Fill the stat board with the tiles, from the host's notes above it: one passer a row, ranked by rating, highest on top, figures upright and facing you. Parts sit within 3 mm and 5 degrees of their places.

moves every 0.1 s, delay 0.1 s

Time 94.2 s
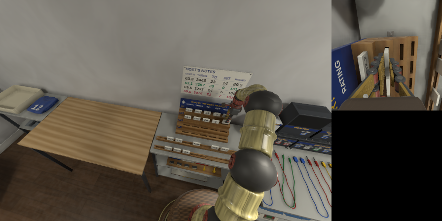C548 R621708412501600502479502402009e583581329

hold
R498498499
hold
hold
hold
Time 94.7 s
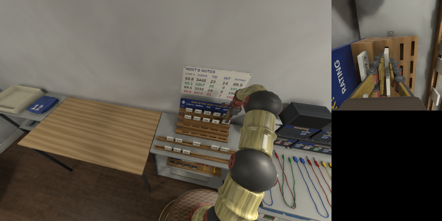C548 R620708412501600502479502402009e583581329

R499503499
R499508499
R499511499
R499509499
R499507499
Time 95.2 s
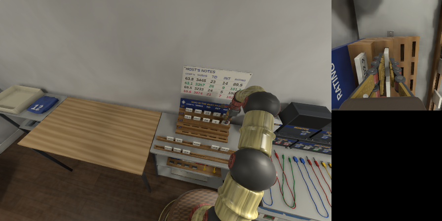C548 R620712412501600502479502402009e583583330

R499505499
R499502499
R499500498
R499499498
hold
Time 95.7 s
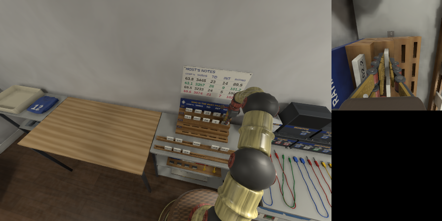C548 R620714412501600502479502402009e584585331

R499499499500500500511
hold
hold
hold
hold
hold
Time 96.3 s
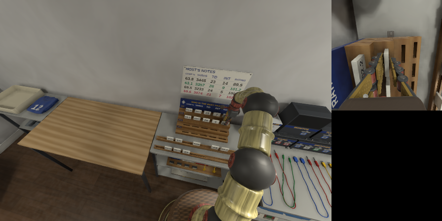C548 R620714412501600502479502402020e584585331

R499495498
R499484498
R499469497
R497456489
R495452477
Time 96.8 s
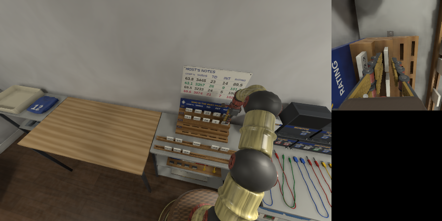C548 R620706411501600503479503402020e583581329

R492459462
R490471452499500500500
R488488446498500501500
R488502446
R489517447498500501500
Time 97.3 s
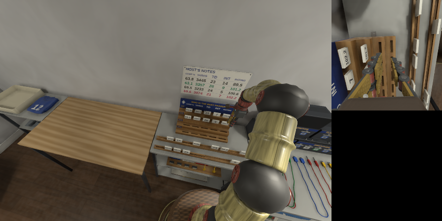C548 R617692391501600502479502402020e578563314

R489525450498500500500
R490534456
R492540463
R494547471
R495549479499500500500
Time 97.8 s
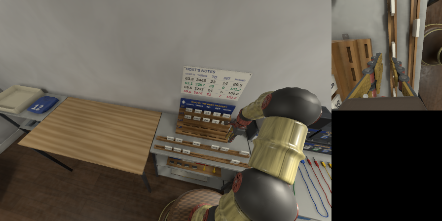C548 R613709369500600501479501402020e578560307

R496547488
R498540494
R499529498
R499519498
R499508499
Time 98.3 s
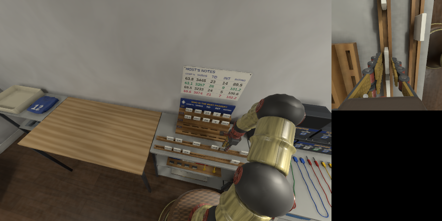C548 R611731364500600499479499402020e583572314

hold
hold
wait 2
R500498499500500500480
hold
hold
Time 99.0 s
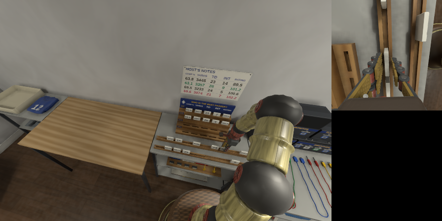C548 R612732364500600500479500402020e584574315

hold
hold
hold
hold
hold
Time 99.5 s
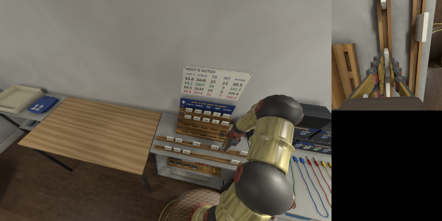C548 R612732364500600500479500402010e584574315

hold
hold
R499491499
R499478499
R497463501
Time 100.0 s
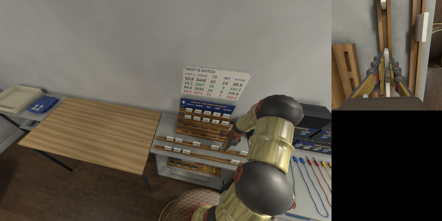C548 R611732364500600500479500402009e583573315

R493453503
R486450508
R478453514
R470459519
R464466524500500501500
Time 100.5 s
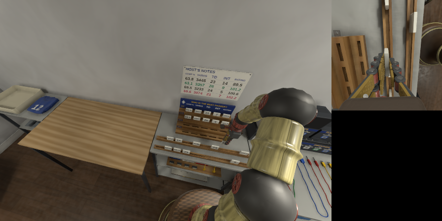C548 R607710368501600500479500402009e575560307

R460472526
R458478528
R457482529501500500500
R456487530
R455492530
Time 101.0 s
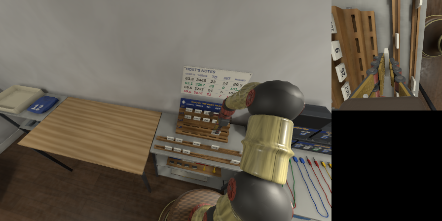C548 R587697381501600500479500402009e564555307

R455495531501500501500
R456499532
R457504531
R458509531
R459513531502500500500
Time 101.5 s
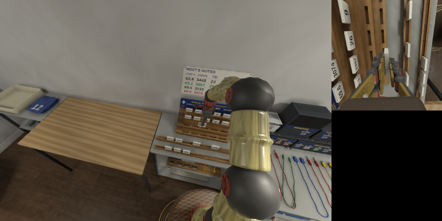C548 R564696397501600500479501402009e554559316

R462519530
R465525529
R472530525
R482532520
R491529512
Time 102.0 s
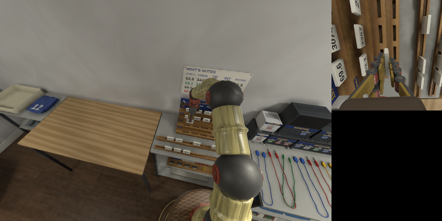C548 R545707412501600501479501402009e545571328

R498521506
R501512503
R501504500
hold
hold
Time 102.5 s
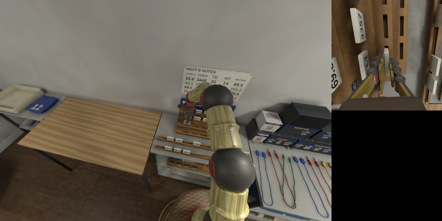C548 R542717416501600502479502402009e544579334

hold
hold
hold
R503498499
hold
hold
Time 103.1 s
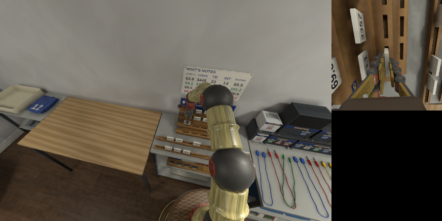C548 R543717416501600502479502402009e544579334

hold
R500504499
R501509498
R501511498
R501509500501500500500
R500508499
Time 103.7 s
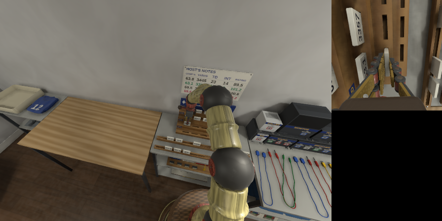C548 R543720416501600502479502402009e544581335

R501507498
R501503499
hold
R500499499
hold
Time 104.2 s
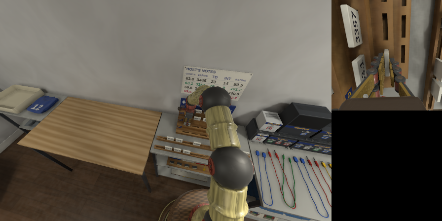C548 R543724416501600503479503402009e544583336

hold
hold
R501499499500500500511
hold
hold
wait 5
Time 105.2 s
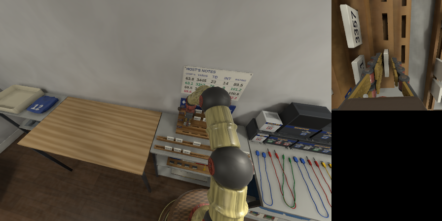C548 R543724416501600502479503402020e544583336

R500490499
R500477499
R497462493
R491455480
R481457470499500501500
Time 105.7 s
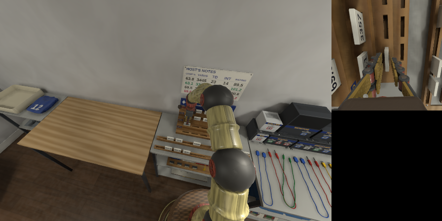C548 R542714414501600503479503402020e543573329

R471466465
R462481464
R456496464498500500500
R455511467
R457522470
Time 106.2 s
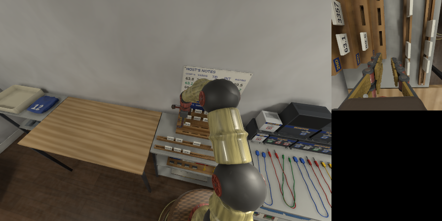C548 R525703397501600502479502402020e534563318

R462532474499500501500
R468540478
R477544484
R487542491
R495535496500500501500
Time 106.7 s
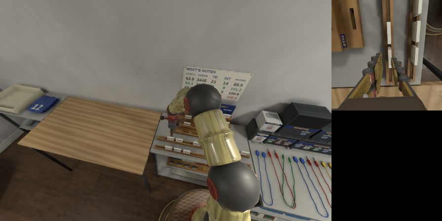C548 R509720387501600500479501402020e526569321

R499525498
R501514498
R501504499
Re497502510
hold
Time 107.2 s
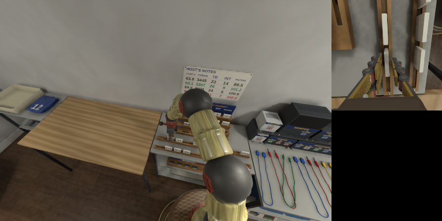C548 R507732385500600500479500402020e524577326

R501499499
hold
R501499499500500500480
R501498499
hold
hold
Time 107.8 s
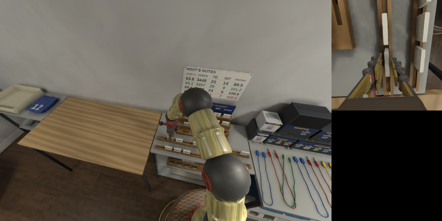C548 R507732385500600500479500402020e524576327

hold
hold
hold
hold
hold
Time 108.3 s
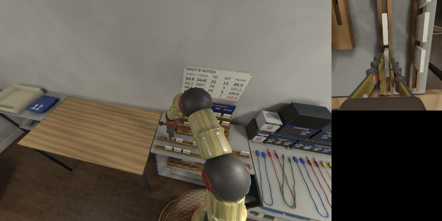C548 R507732385500600500479500402009e524576327

hold
R501491499
R501479499
R502464500
R506453501
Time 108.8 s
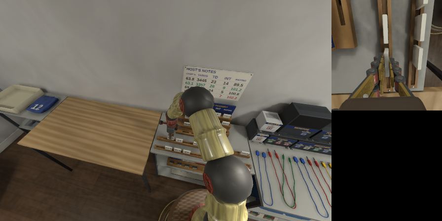C548 R507727385500600501479501402009e525574325

R515451504
R525456508
R536467512
R544479516500500500500
R548489519
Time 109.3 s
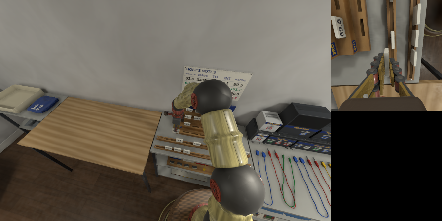C548 R519707390500600501479500402009e532562318

R549498519
R548504519501500499500
R548509518
R547511520
R546514520
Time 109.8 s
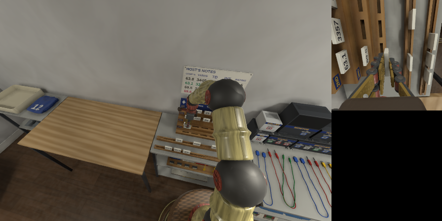C548 R543708401500600501479501402009e544565322

R542515520502500499500
R536515518
R526512515
R516508512
R508504508
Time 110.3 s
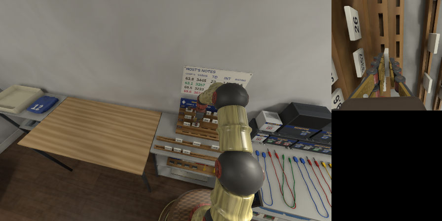C548 R560716410500600502479502402009e553574330

hold
R500499500
hold
hold
hold
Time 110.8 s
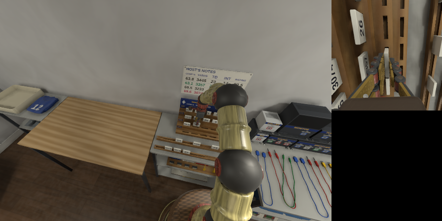C548 R562717412500600503479503402009e554577332

hold
R499498499
R498498499
hold
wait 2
R501504499
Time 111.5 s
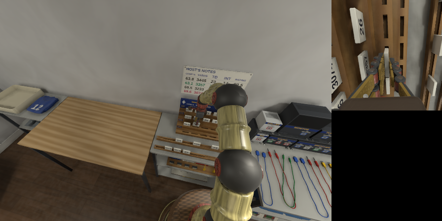C548 R561717412500600503479503402009e554577332

R501509499
R500512499
R500510500
R500508499
R500506498
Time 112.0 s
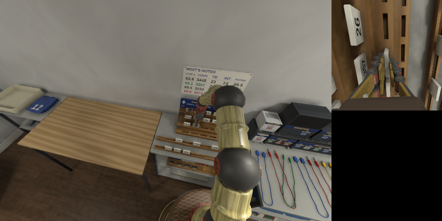C548 R562723412500600502479502402009e554580334

hold
hold
R500499499
hold
R500499499500500500511
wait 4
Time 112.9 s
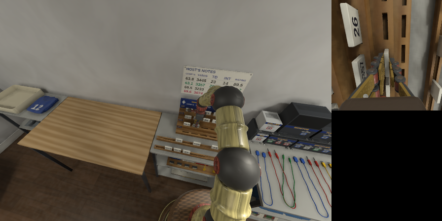C548 R562724412500600502479502402010e554581335

hold
hold
hold
R500496499
R500485499
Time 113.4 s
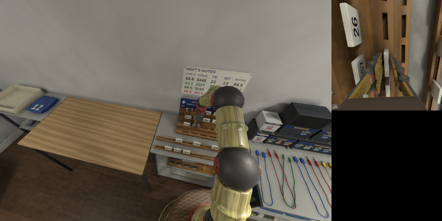C548 R562724412500600502479502402020e554581335

R501471498
R506459491
R512457480
R521465469499500500500
R528477461
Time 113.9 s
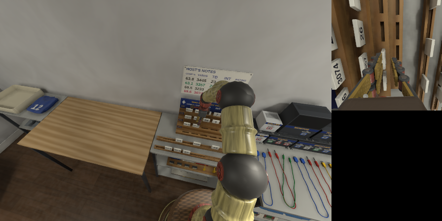C548 R565708407500600503479503402020e555571327

R531490457
R531498455498500500500
R531505455
R531509456
R529515457499500500500
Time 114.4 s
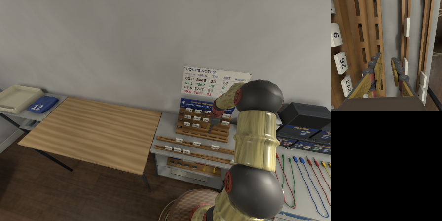C548 R581706386500600501479501402020e562561315

R527521459499500500500
R523530464
R519536472
R511539483
R505537492499500499500
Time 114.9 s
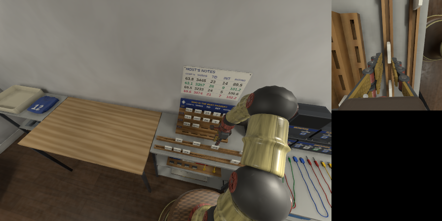C548 R594721369499600501479500402020e571564313

R501527498
R499518498
R499508499
hold
hold
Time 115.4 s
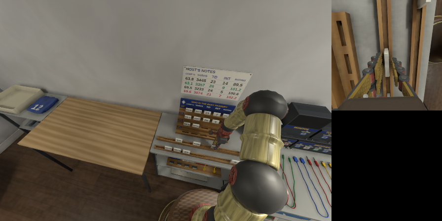C548 R594732367500600500479500402020e574572318

hold
R499498499500500500480
hold
hold
hold
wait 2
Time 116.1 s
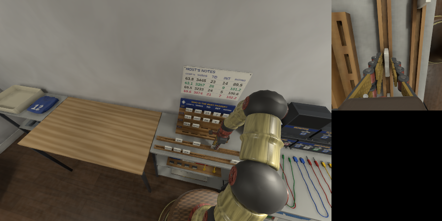C548 R594732367500600500479500402015e574572318

hold
hold
hold
hold
R499496499
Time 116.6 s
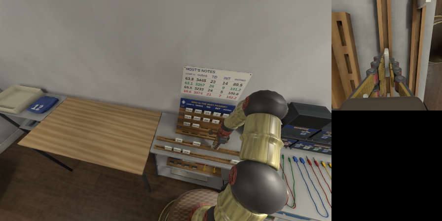C548 R594732367500600500479500402009e574572318

R499484500
R498470503
R495460515
R489460527500500500500
R485470542501500500500
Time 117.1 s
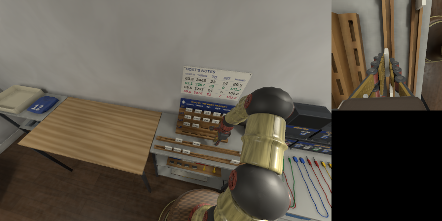C548 R593720372500600500479500402009e572566315

R483482550
R482493554
R483498554502500500500
R484502546
R487504538
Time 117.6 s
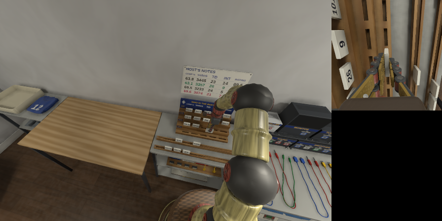C548 R584715397501600501479501402009e566570323

R490505527
R494505517
R497502508
hold
R499498499
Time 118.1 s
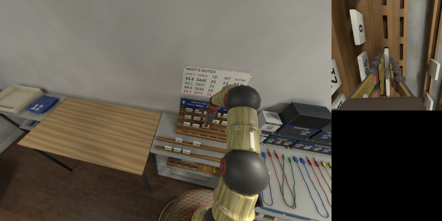C548 R581718408500600502479502402009e564577330

R499498498501500500500
hold
hold
R500504499
R500509499
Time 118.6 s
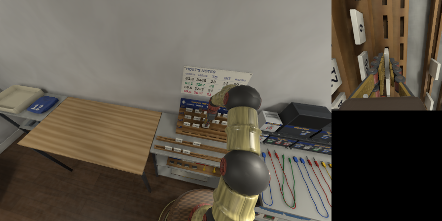C548 R581718408500600503479503402009e564577330

R499511499
R499509499
R499508498
R500507499
R500503500
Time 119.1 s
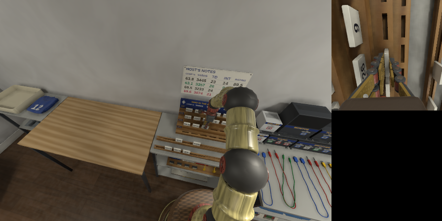C548 R581723408500600502479502402009e564580332

hold
hold
R499499499500500500511
hold
hold
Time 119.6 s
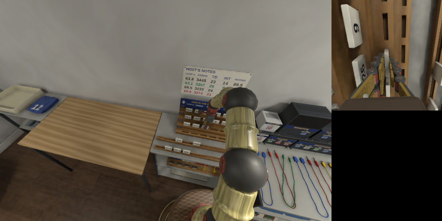C548 R581724409500600502479502402009e564581333

hold
hold
hold
R500490498
R500477499
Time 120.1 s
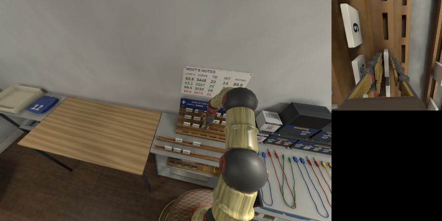C548 R581724408500600502479502402020e564581333

R503464493
R510458482
R518461469
R524469460
R528480454
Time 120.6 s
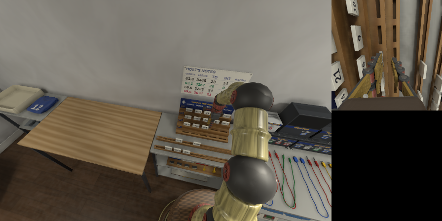C548 R586707400500600503479503402020e565569323

R530488453498501500500
R531493452
R530497451498500500500
R530500451
R530503451
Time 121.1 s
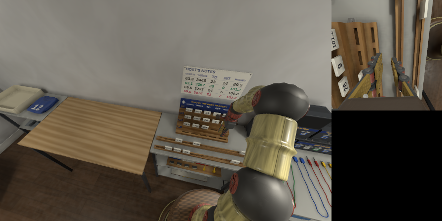C548 R602702376500600502479502402020e571558309

R530508451
R530512452
R528518454498500500500
R526523456
R524531462
